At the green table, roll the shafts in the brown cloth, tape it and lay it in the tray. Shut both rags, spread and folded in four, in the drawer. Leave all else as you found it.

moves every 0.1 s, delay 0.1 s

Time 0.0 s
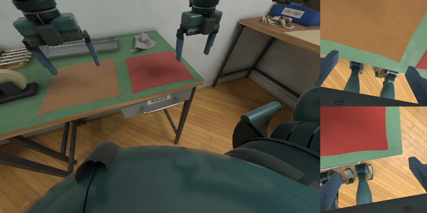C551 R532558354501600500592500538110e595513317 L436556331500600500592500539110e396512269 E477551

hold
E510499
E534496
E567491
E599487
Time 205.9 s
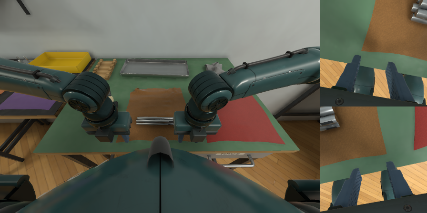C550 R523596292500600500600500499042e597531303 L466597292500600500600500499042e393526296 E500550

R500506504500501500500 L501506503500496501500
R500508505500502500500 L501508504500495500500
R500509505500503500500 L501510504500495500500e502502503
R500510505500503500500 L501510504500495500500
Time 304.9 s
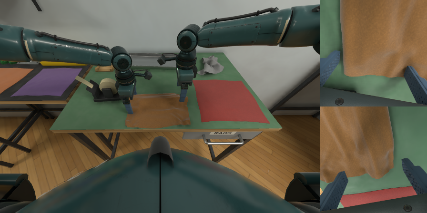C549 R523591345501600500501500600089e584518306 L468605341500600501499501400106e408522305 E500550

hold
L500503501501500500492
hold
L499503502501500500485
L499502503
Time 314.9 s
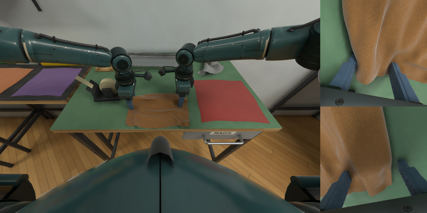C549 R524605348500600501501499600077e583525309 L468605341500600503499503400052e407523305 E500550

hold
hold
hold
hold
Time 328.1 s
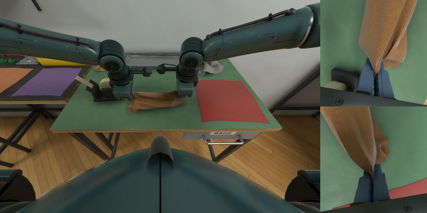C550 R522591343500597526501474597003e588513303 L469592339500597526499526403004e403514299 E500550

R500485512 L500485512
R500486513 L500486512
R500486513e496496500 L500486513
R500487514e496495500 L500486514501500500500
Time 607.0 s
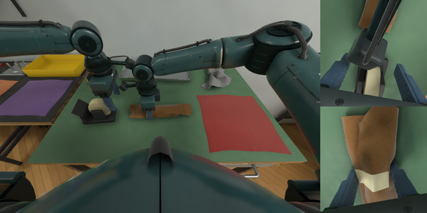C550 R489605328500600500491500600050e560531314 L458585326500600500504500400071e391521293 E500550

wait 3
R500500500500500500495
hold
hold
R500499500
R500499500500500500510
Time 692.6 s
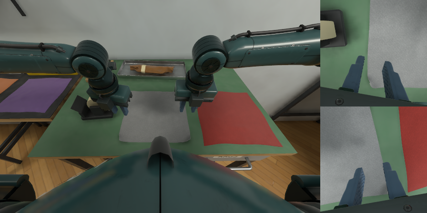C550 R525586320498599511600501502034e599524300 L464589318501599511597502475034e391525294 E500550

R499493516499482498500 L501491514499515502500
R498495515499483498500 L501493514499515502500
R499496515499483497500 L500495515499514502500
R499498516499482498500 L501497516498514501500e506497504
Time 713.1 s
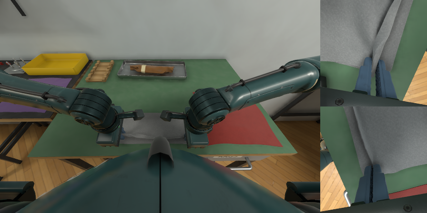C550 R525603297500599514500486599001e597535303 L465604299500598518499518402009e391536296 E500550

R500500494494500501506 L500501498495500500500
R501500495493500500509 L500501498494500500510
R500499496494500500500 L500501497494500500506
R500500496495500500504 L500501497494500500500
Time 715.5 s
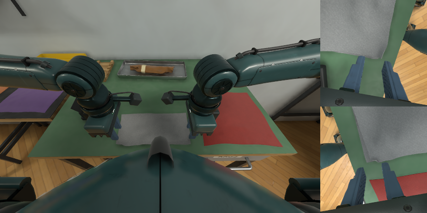C550 R526590297500600499501501600030e600528301 L464591296500600500499500400030e390529294 E500550

hold
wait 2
R499500500500502500500 L500500502500502500500
R497500500501504500500 L500500504500505500503
R494500500501507500500 L501500507500510500500
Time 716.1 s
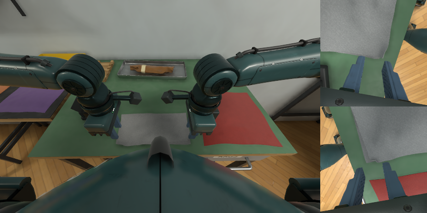C550 R525590297500600500504500600030e599528301 L464590297500600500496500400033e390529294 E500550

R492499500501510500503 L502499510499514500500
R491499501501511501500 L502499512499516500500
R491500501502512501504 L502499513499517500500
R491500500502512500500 L502499513499518499500
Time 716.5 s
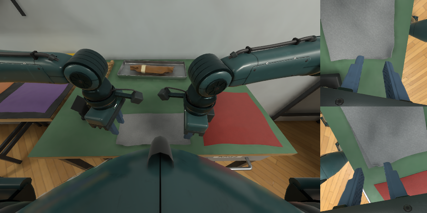C550 R521590297499600502520498598035e596528303 L465590302500600499473499404033e391530295 E500550

R490500501502512500500 L502499513499518499504e503499502
R490500501501512501500 L502499512499517500500e503497503
R491500500501512501503 L503499512499517500505
R491500500502512500500 L503500513499518499500
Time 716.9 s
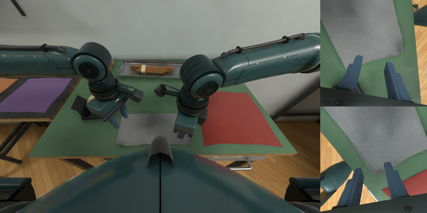C550 R517590298499600504537497593038e591527305 L466590307500600497449497414038e392530296 E500550

R490500501502512500500 L502500513499518499500
R491500501502512501500e488494503 L501500513499517500500
R491500500502512501503 L501500512500517500503
R486500500501513501500 L501501509500515499500
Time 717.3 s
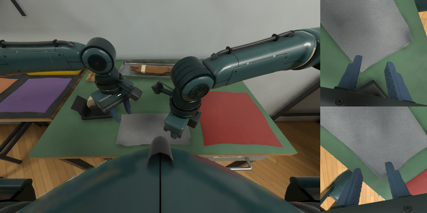C550 R513590298500600507554494584041e586524307 L467590313500600495428497431041e394531298 E500550

R481500500501515502500 L500502506500514499500
R479501499502517502500 L500502505500513499500
R479502499502517502500 L500501504500513499500
R479502499502517502500 L500501504500512499500
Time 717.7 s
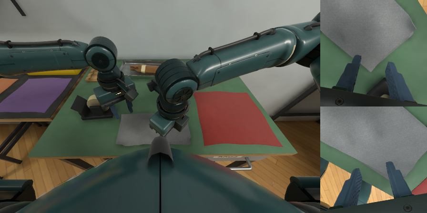C550 R505590298499600509572494569041e577524310 L467590315500600495415498447041e395532299 E500550

R478503499502517502503 L500502504500512499503
R478503500502517502500 L500503503500513499500
R479502500502517502500 L499503503500513499500e501498500
R479502499502518502500 L499502504500512499500
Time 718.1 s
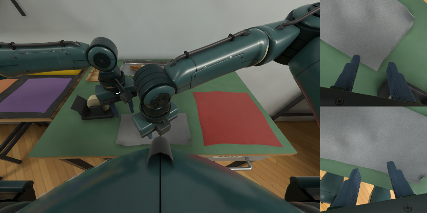C550 R495591298500599512588494548044e566524312 L467592317501600495407499464044e395533299 E500550

R479502499502518503500 L499502504500512499500
R479502499502517503500 L499503503499512499500
R479502499502517502503 L500503502499513499503
R479503499502517502500 L500503502500513499500
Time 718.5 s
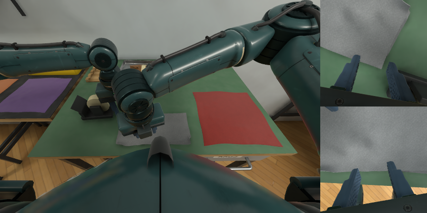C550 R486592297500599515597496523047e555524313 L467593318501600493402500482046e395534299 E500550

R479504499502516502500 L499504502500512499500
R476507499502513501500e472500497 L498507503500509499500
R473511500502509500500 L497512503501506499500
R471515500502505500500 L497517502501503498500
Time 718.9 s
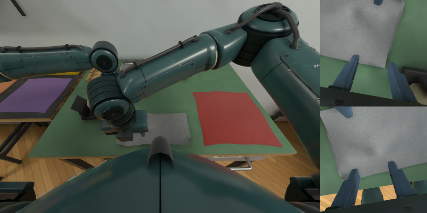C550 R476595297503598518600497503047e543525312 L466596319502600494400502496047e394536299 E500550

R472517500501502499500 L497519501501501498500
R479514500 L497515500
R487509499 L498510499501500499500
R494504500
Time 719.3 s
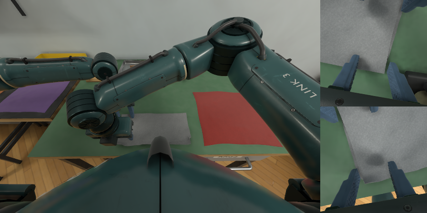C550 R466601297504598519600496501047e533529310 L465602319504600495400504498047e392539297 E500550

R498501500
L500500501
hold
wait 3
R500501500501500499500 L500500499501500500500
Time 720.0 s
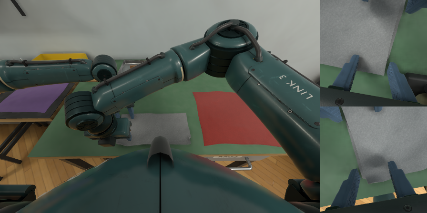C550 R466602297504598519600496501047e533529310 L465603319504600495400504497047e392540297 E500550

R499502500 L500502498
R498503500501500500500 L499503497502500500500
R498503500501500500500 L499504496503500499500
R499503500 L499504497503500499500
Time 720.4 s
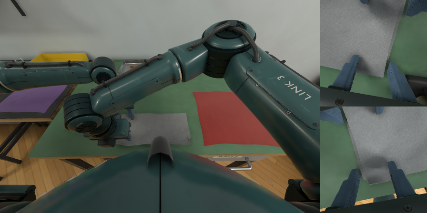C550 R465603297504598520600495501047e531529309 L464604318505600498400505498047e391540296 E500550

R499502500501500500500 L498503498502500500500
R499501500501500500500 L499502499
hold
hold
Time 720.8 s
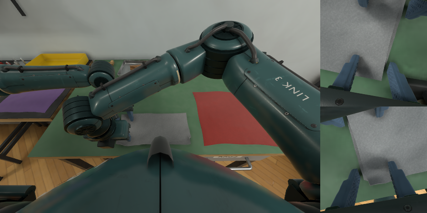C550 R465603297505598521600495501047e530530309 L464605318505600500400505498047e390540295 E500550

hold
R500501500
R500502500 L500502500
R500503500 L500503500
R500503501 L500503500
R501503501 L500503500
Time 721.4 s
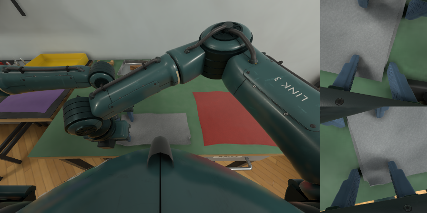C550 R465604297505598521600495501047e530530309 L464605317505600500400505498047e390541296 E500550

R501503501 L500503500
R500503501 L500504500
R500504501
hold
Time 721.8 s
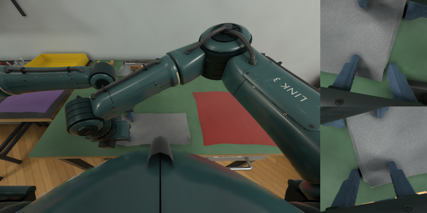C549 R465605298504598521600495501047e530530310 L464606318504600500400504498047e391541296 E500550

hold
L500503500
L500503500500500500500
R500503501
R500503501500500500500 L500502500500500500500
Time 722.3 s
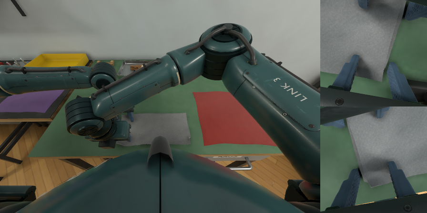C549 R465605298504598521600496501047e531530310 L464606318504600500400504498047e391541296 E500550

hold
R500502500 L500503500
hold
R500503501
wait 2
R501503501500500500495 L501503500500500500495
R503503501 L503503500
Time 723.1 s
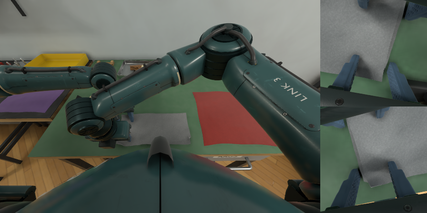C549 R465605298504598521600496501046e531531310 L464606318503600501400504498047e391541296 E500550

R504503500500500499493 L504503500499500500490
R504503500 L504503500
R503503501500499499495 L503503500500500499494
R504503501 L503503500
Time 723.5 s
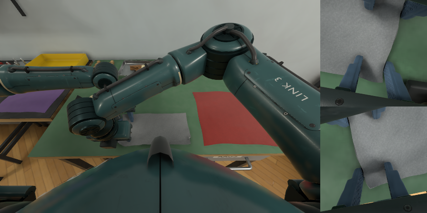C549 R466605298505598521600495501032e532530310 L466606318504600500400504498032e392541297 E500550

R504503501500500499493 L502503500500500499493
R505503501 L504503500
R504503500500500498494 L503503500500500499494
R505503500 L504503500
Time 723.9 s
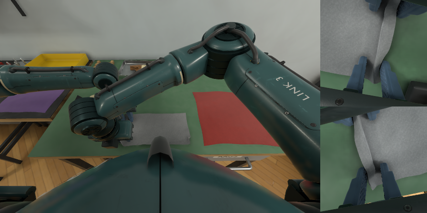C549 R468605298506598521600494501019e532530310 L467606318506600500400506498019e392542297 E500550

R504503501500500498494 L503503500500500498494
R504503501500500498500 L504503500
R505503501500500498494 L504503500500500499493
R507503500500500498494 L506503500500500499493
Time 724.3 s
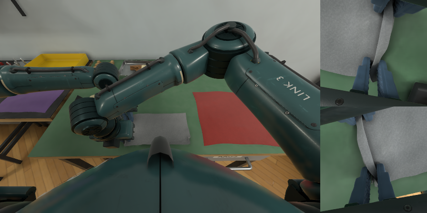C549 R469605298509597521600491501009e532530310 L469606318508600501400508498010e393542298 E500550

R506503501 L505504500
R504503500
R502503500 L501503501
hold
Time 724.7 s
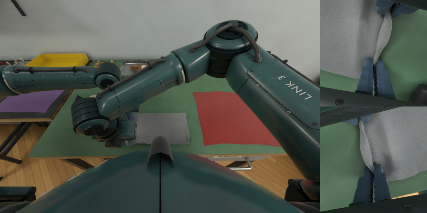C549 R471604298510597522599490501005e533530310 L470606318509600501400509498005e393542298 E500550

hold
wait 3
R501501500 L501500500
R502497500500500501500 L501497500
R504492500499501502500 L503492501499500501500
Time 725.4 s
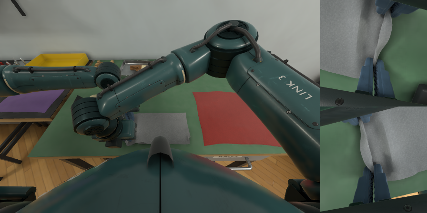C550 R471604298509597521600490501004e534529310 L470605317509600500400509498005e394542298 E500550

R506487500499501503500 L505487500499500502500
R509486500500500503495 L508485500
R511487501500500502500 L511486500499500502500
R512487501499500502500 L513487501499500502500
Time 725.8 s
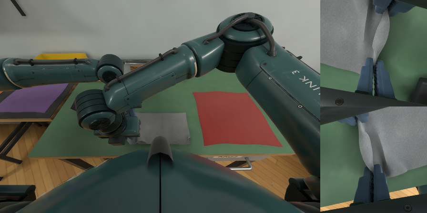C549 R475598298506598521600494501003e540526312 L474599318506600499400506498005e397539301 E500550

R513487501 L514487501499500502500
R513488500499499501500 L513487500499500502500
R513488500499499502500 L513488500499500502500
R513488501 L513488501
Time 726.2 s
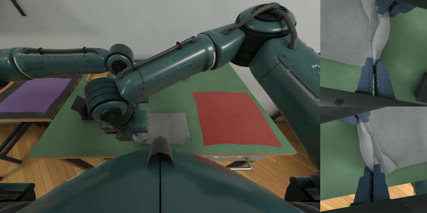C550 R480593298503598519600497502003e548524312 L479594318503600498400503498005e404536305 E500550

R513488501499500502500 L513487501499500501500
R513488500 L513487500499500502500
R514488500499500502500 L514488500499500502500
R514489501 L514489500499500502500
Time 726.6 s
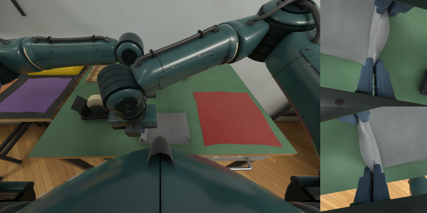C550 R486587298500598518600500502003e556521312 L485588318501600496400501498005e411533308 E500550

R515491501499499502500 L515491500499500502500
R516492500499499502500 L516492500499501502500e521492507
R517494500499500502500 L517494500499501502500e520491506
R517498500499500502500 L517498501499500502500
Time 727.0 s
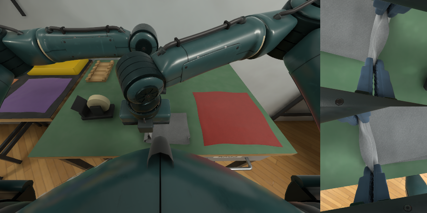C550 R493584298497598517600502502003e565521312 L492585318498600495400497498005e419530311 E500550

R517502501499500502500 L517502501499500502500
R516506501499500503500e522502496 L517505500499500503500
R516508500e522505497 L516508500499500503500
R515510500499499502500e520508497 L515510500499500502500
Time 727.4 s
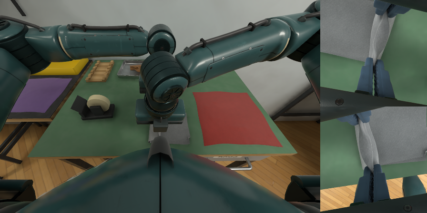C550 R500586298494599516600506503003e575522310 L499586318493600493400493498005e429530314 E500550

R514512500 L514512500499500501500
R514512500498500501500 L513513500
R513512500 L513513501499500501500
R513513501499500501500 L514512501
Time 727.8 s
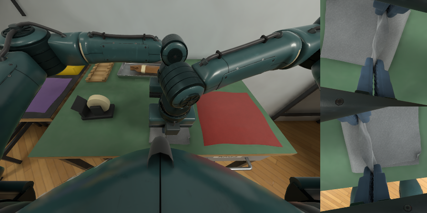C550 R506591298492599514600508503003e583526309 L505592318492599491400492498005e435533315 E500550

R513513500499500502500 L513513500499500501500
R512513500 L512513500499500501500
R512512500499500501500 L512512500
R509508500 L509508500499500500500
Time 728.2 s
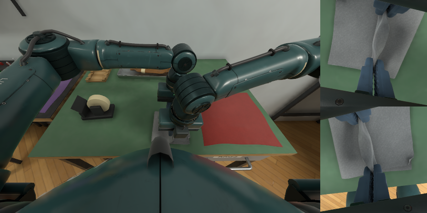C550 R512596298490599512599510503003e590530307 L511597318490599490400490499005e442536315 E500550

R505505500 L506505500
R502503500
hold
hold
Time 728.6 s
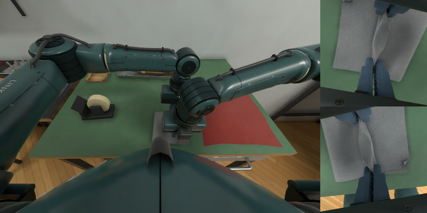C550 R513598298490599512599510503003e591531306 L512599318491599489400490499005e443537316 E500550

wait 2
R501500500500500501500 L501501500
R503501500 L502502500500501501500
R506502500 L504503500
R509503500500499501500 L505504500500500501500
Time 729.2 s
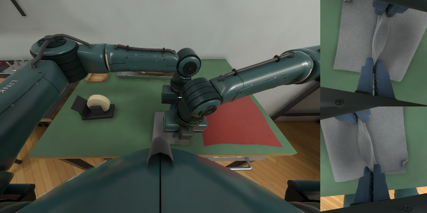C550 R515598298489599512599510503003e593532305 L513599318490599489401489500005e445537316 E500550

R510503500499499502500 L506505499500500501500
R510504500 L506506499500500502500
R510505500 L506506500
R510505500 L506506500
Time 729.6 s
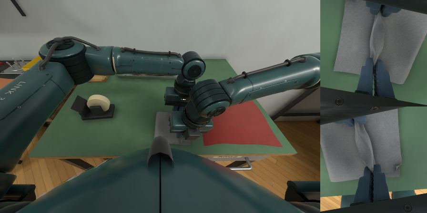C550 R519600298488599511599512504003e599534302 L516602318487599489401487499005e449539315 E500550

R510505500499500500500 L506505499
R510505499499500500510 L506505500500500500503
R508503499499500499504 L506504500500500499500
R506502500499500498503 L505502500500500497508
